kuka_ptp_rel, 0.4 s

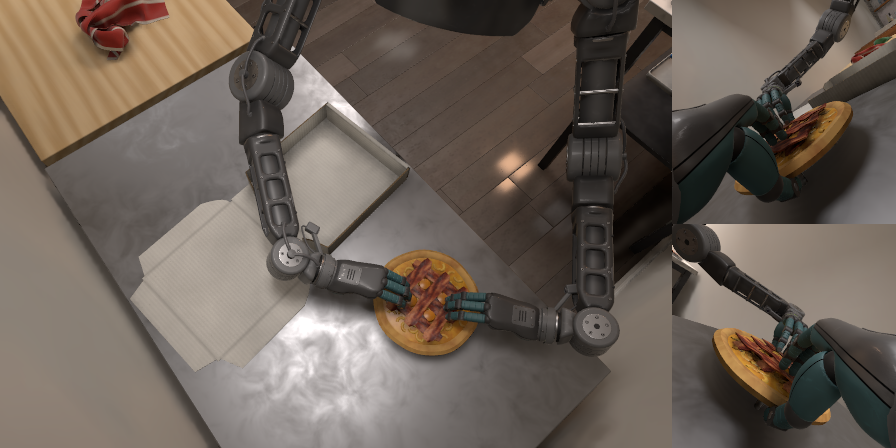R joints 56 15 -65 51 -48 60 88, 593 53 871, -3 60 -80, -5 80 60, 49, tips 15 15 124, 21 79 125, 4 79 125, -12 75 122. L joints 33 22 -7 60 96 -91 -87, 582 204 865, 5 -60 -80, -7 80 -60, 53, tips 15 -21 124, 21 -89 125, 4 -90 125, -12 -86 122. Torso joints 334. Base. Camera 855 22 1782, -37 -12 -92, -31 95 0

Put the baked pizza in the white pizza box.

R: PTP_REL {A1 0.72, A2 0.84, A3 -0.15, A4 1.93, A5 -0.13, A6 -0.50, A7 1.72}
R: GRIP(33.4)
L: PTP_REL {A1 0.20, A2 0.27, A3 0.21, A4 1.61, A5 0.15, A6 -0.20, A7 1.76}
L: GRIP(39.1)
L: SET_thumb({thumb_x 0.0, thumb_y -1.0, thumb_z 0.2})
L: SET_ring({ring_x 0.0, ring_y 1.2, ring_z 0.0})
